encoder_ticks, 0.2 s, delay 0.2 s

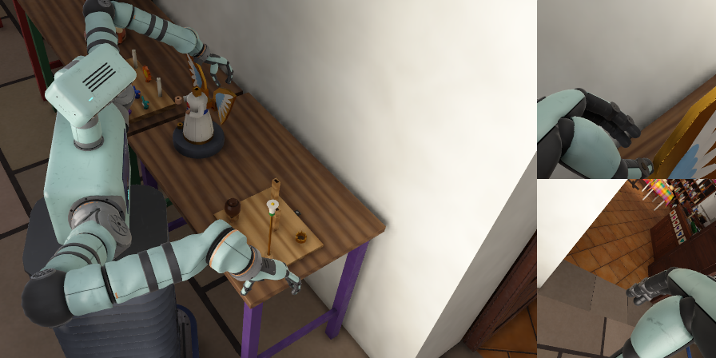R joints 42 128 -26 113 136 -68 36, 372 -422 491, 0 0 -100, 100 0 0, 81, tips 13 -10 103, 18 89 104, 3 90 105. L joints 69 121 -97 108 116 -20 25, 373 547 276, 16 -25 -95, -92 -38 -5, 22, tips 14 -21 104, 20 -56 106, 6 -55 105. Torso joints 349. Base. Camera 222 -992 1433, 15 67 -73, 99 -15 6
2525,3507,1747,3332,3593,1280,2457,81,13,-10,103,18,89,104,3,90,105,2831,3420,948,3273,3363,1818,2327,22,14,-21,104,20,-56,106,6,-55,105,349,0,0,2048

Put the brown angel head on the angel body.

2525,3507,1747,3332,3593,1280,2457,81,13,-10,103,18,89,104,3,90,105,2836,3410,1071,3389,3241,1717,2408,69,13,1,104,20,-80,105,6,-80,105,349,0,0,2048
